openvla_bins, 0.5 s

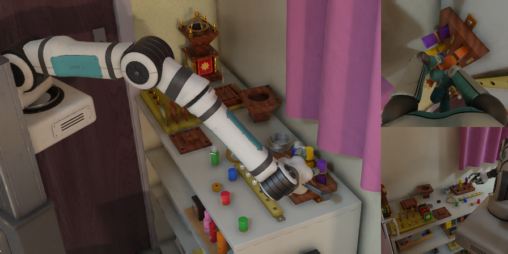R 297 122 1633, 38 -2 93, -92 14 38, 20, tips 0 -16 146, -22 7 87, -9 -14 111, -11 18 149, -39 -13 146. Base. Camera 1115, -8 -83 -55

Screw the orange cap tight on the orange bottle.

127 127 129 131 161 148 8 128 128 128 128 128 128 128 128 128 128 128 128 128 128 128 128 128 128
